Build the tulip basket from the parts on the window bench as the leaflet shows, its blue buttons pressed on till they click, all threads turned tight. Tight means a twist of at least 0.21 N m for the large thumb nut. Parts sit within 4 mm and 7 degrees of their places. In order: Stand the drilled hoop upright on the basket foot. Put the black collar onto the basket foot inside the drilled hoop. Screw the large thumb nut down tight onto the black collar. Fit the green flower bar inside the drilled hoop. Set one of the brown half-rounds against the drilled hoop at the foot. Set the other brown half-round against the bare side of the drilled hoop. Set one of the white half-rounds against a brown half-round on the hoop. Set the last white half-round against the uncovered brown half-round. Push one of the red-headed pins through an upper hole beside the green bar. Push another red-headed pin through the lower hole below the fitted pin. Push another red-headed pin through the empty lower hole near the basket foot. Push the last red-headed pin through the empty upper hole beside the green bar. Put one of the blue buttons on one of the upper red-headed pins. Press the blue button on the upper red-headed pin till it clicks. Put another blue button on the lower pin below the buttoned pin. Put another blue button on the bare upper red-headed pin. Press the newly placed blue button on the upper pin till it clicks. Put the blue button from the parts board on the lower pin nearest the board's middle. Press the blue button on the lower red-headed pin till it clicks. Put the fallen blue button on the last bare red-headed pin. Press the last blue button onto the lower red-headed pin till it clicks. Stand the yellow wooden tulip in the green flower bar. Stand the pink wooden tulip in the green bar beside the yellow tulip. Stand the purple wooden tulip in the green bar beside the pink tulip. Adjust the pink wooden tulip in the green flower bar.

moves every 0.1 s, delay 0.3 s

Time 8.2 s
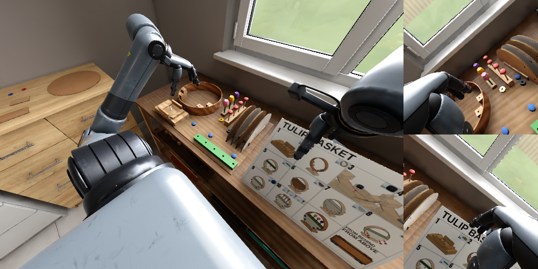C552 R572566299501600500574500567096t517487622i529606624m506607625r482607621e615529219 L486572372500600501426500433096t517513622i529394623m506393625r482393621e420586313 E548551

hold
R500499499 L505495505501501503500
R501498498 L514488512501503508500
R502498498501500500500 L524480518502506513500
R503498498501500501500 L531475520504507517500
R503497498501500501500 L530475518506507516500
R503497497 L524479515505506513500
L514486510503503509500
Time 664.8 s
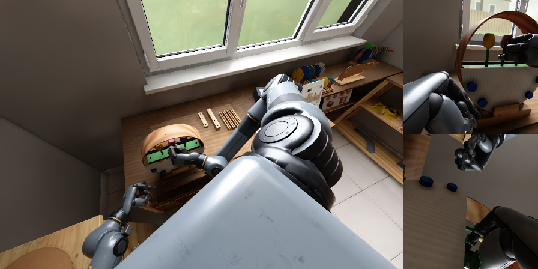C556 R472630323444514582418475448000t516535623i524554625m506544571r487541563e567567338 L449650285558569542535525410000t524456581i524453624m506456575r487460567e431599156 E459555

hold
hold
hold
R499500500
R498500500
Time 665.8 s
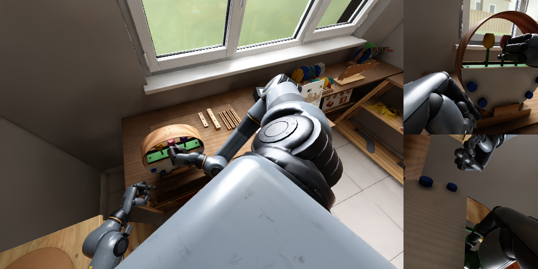C556 R471630323444514582418475448000t517535623i524553625m506544570r487541562e566567338 L449650285558569542535525410000t524456581i524453624m506456575r487460567e431599156 E459555

hold
Rt500501500i500498499
Rt500499500i500501500
hold
Rt500498500i500502500
Rt500498500i500502500
Rt500497500i500504500
Rt500497500i500507500m500500502r500500502
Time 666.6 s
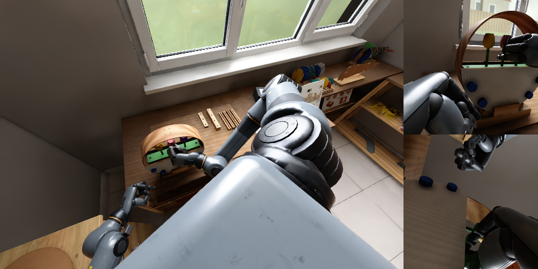C556 R471631323444514582418475448000t517534623i524554625m506544570r487541562e566567338 L449650285558569542535525410000t524456581i524453624m506456575r487460567e431599156 E459555

Rt500499500m500500503r500499503
Rm500500504r500499503
Ri500501500r500500502
hold
Rr500500501
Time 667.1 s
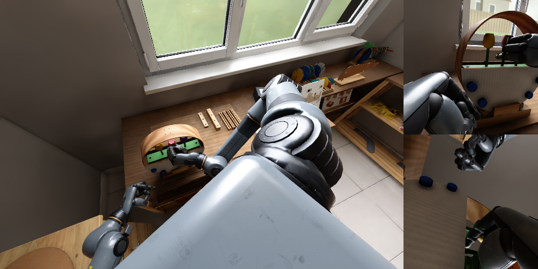C556 R471630323444514582418475448005t516531623i525562625m506544573r487540565e566567338 L449650285558569542535525410000t524456581i524453624m506456575r487460567e431599156 E459555

hold
hold
hold
hold
hold
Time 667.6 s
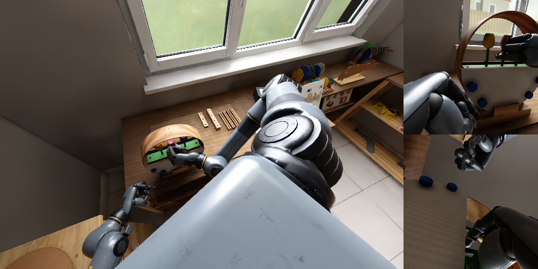C556 R471630323444514582418475448005t516531623i525562625m506544574r487540566e566567338 L449650285558569542535525410000t524456581i524453624m506456575r487460567e431599156 E459555

hold
Ri500498500
Rt500503501i499495500
hold
Rt500504500i499496500
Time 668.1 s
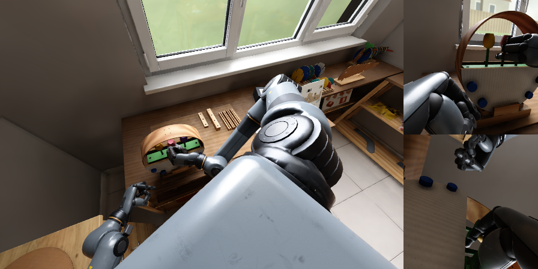C556 R471630323444514582418475448005t516531623i525561625m506544574r487540566e566567338 L449650285558569542535525410000t524456581i524453624m506456575r487460567e431599156 E459555

Ri500497499
Rt501504499i500496499m500500498r500500498
Rt500501500i500499500m500500501r500500501
Rt501502499i500498499m500500499r500500499
Rm500500498r500500498
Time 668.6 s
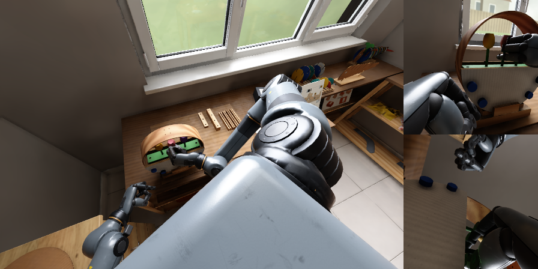C556 R471630323444514582418475448000t517535623i524555624m506544574r487540566e566567338 L449650285558569542535525410000t524456581i524453624m506456575r487460567e431599156 E459555

Rt500502499i500498499
Rt500502500m500500497r500500498
hold
Rr500501499
R499500501
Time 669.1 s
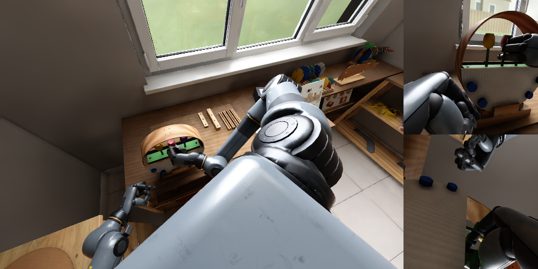C556 R471630323444514582418475448000t517536623i524554624m506544571r487540564e566567338 L449650285558569542535525410000t524456581i524453624m506456575r487460567e431599156 E459555

R499500502
Rr500500499
hold
hold
hold
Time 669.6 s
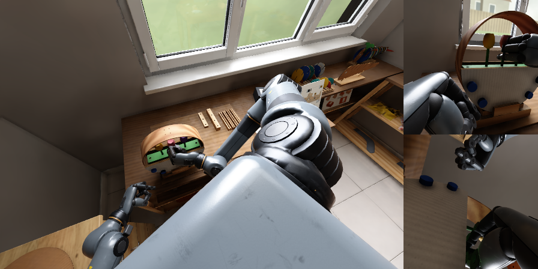C556 R471631324444514582418475448000t517537623i524554624m506544570r487541562e566567338 L449650285558569542535525410000t524456581i524453624m506456575r487460567e431599156 E459555

Ri500499500
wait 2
R499500501
R499500502
hold
Ri500499500
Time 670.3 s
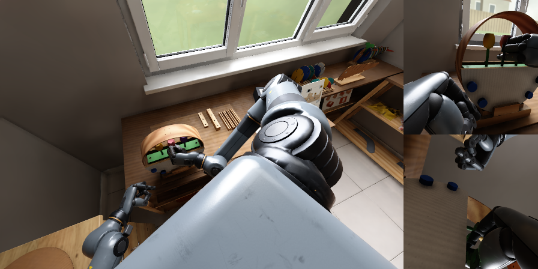C556 R471631324444514582418475448000t517537623i524553624m506544570r487541562e566567338 L449650285558569542535525410000t524456581i524453624m506456575r487460567e431599156 E459555

hold
hold
Rt500501500i500498500
hold
hold
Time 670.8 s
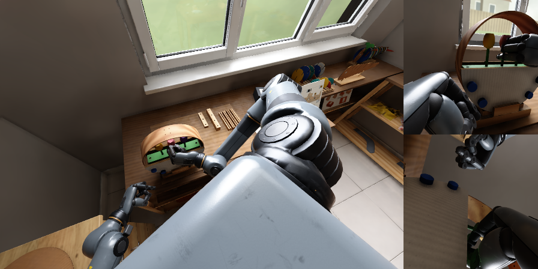C556 R471631324444514582418475448000t517537623i524553624m506544570r487541562e566567338 L449650285558569542535525410000t524456581i524453624m506456575r487460567e431599156 E459555

Rt500502500r500500501
Rt500501500m500500501
Ri500499500r500500502
R499499501m500500502
hold
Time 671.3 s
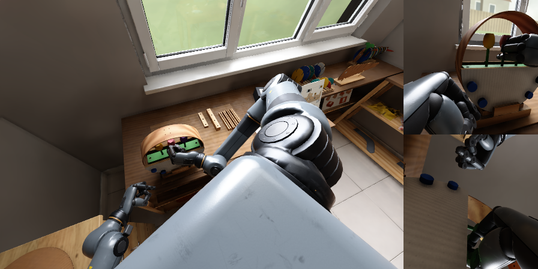C556 R471631324444514582418475448000t517538623i524552625m506544570r487541562e566567338 L449650285558569542535525410000t524456581i524453624m506456575r487460567e431599156 E459555

Rt500501500r500499501
Rm500500501
hold
hold
R501500500r500500501
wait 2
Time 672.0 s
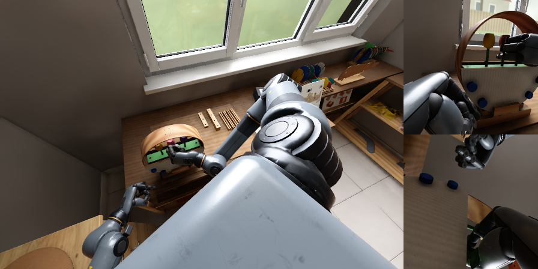C556 R470630325444514582418475448000t517538624i524552625m506544573r487540565e566567339 L449650285558569542535525410000t524456581i524453624m506456575r487460567e431599156 E459555

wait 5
Rt501500500i500499500
Rt500499500i500501500
Rt500498500i500502500
Rt500497500i501503500
Rt500496500i501506500
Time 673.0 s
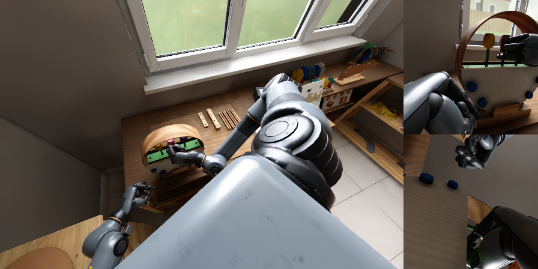C556 R471630325444514582418475448000t517538624i524552625m506544573r487540565e566566339 L449650285558569542535525410000t524456581i524453624m506456575r487460567e431599156 E459555

Rt500494500i501508500m500500501r500500501
Rt500496500
Rm500500502
hold
hold
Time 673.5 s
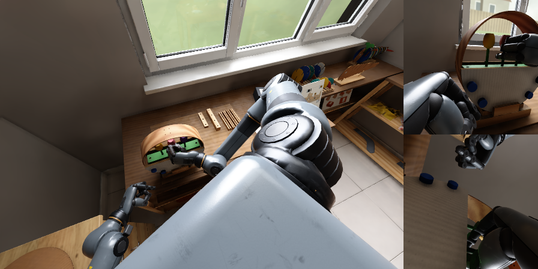C556 R471630325444514582418475448003t517532624i525560625m506544573r487540566e566566339 L449650285558569542535525410000t524456581i524453624m506456575r487460567e431599156 E459555

hold
Rt500495500i501505500
hold
hold
Rt500498500
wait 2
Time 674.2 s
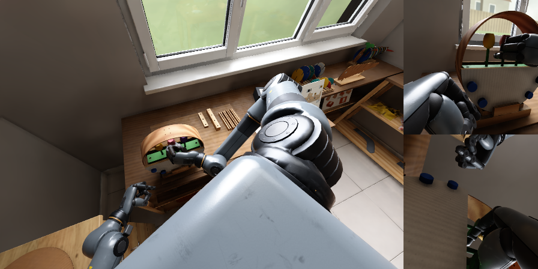C556 R471630325444514582418475448011t517527624i525566625m506544575r487540566e566566339 L449650285558569542535525410000t524456581i524453624m506456575r487460567e431599156 E459555

R502500496
R506500491
R510500485
R514500480
R516499474
R517497469e504509495
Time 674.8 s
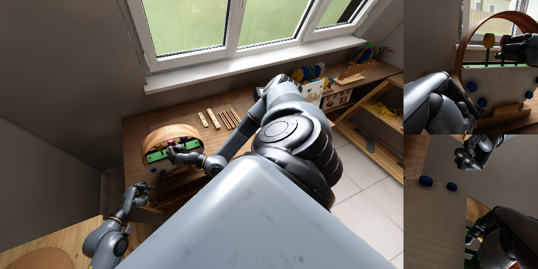C556 R472630322444514582418475448013t517526624i525567625m506544575r487540566e567567338 L449650285558569542535525410000t524456581i524453624m506456575r487460567e431599156 E459555

R514501463501501500500e499519493
R509509457502503500500e493535487
R506514457502503501500
R505515465502502501500
R504511478
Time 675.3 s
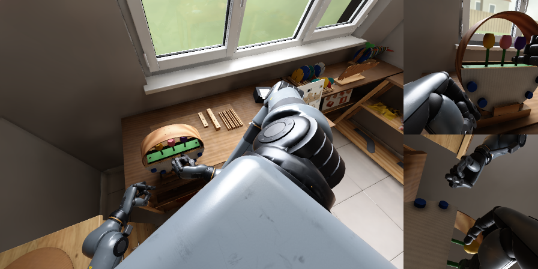C556 R480630305445513583417475449013t517526624i525567625m506544575r487540566e568577333 L449650285558569542535525410000t524456581i524453624m506456575r487460567e431599156 E459555

R502505491
hold
R500500500
hold
hold
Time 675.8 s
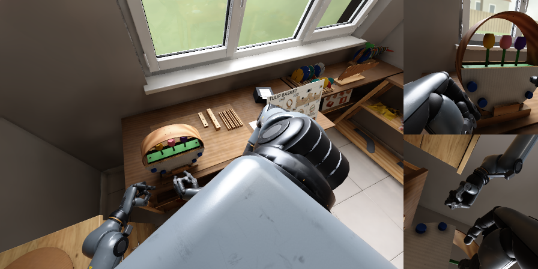C556 R482636292447511584416476451013t517526624i525567625m506544575r487540566e566587328 L449650285558569542535525410000t524456581i524453624m506456575r487460567e431599156 E459555

R506497495t500495500i501505500 L501495492
R513494489t500489500i501511500 L502490483
R519492483t500484500i501515500 L503486475
R522491481t500482500i502517500 L504484471
R521492483 L503483474
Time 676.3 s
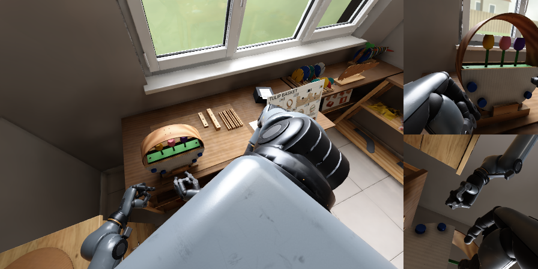C556 R485635290447511584416476451020t517521624i526572625m506544575r487540566e568587327 L449648281558569542535525410000t524456581i524453624m506456575r487460567e431597153 E459555

R516494487e504501496 L503484480
R508497493 L502490489
R502499498
hold
hold
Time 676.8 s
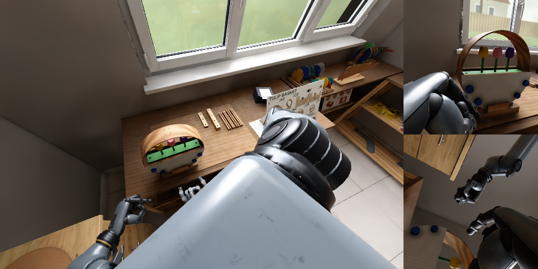C556 R494631282447511584416475451046t517503624i527589625m506544575r487540566e571588325 L450641269558570542535525410000t524456581i524453624m506456575r487460567e431585143 E459555

hold
Li500499500
Lt500499506i501492503m500500504r500500501
Lt498508529i502477505m500497520r500501513
Lt495533542i504457503m500476541r500489538
Lt494552533i505452498m500445543r497453551
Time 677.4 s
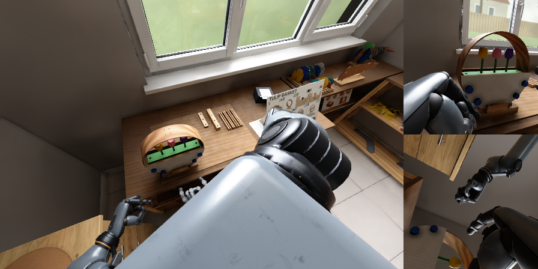C556 R494631282447511584416476451047t517503624i527589625m506544575r487540566e571588325 L451641269558569542534525410000t524456582i524451624m506457576r487460567e430585143 E459555

Lt496545513m500448526r495436538
Lt498527499i502482495m500466507r496454515
Lt499512497m500483499r498479500
Lr499489498
hold
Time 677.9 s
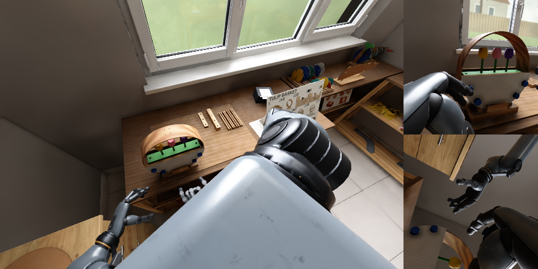C556 R494631282447511584416476451047t517503624i527589625m506544575r487540566e571588325 L451641269558569542534525410091t517507623i529397625m506402625r483404623e430585143 E459555

Lm500498500
hold
hold
hold
hold
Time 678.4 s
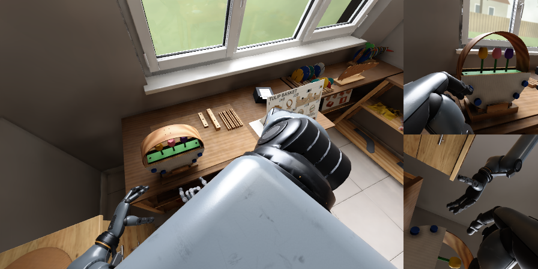C556 R494631282447511584416476451047t517503624i527589625m506544575r487540566e571588325 L451641269558569542534525410096t517513622i529398625m506393624r482393621e430585143 E459555

hold
hold
hold
hold
hold
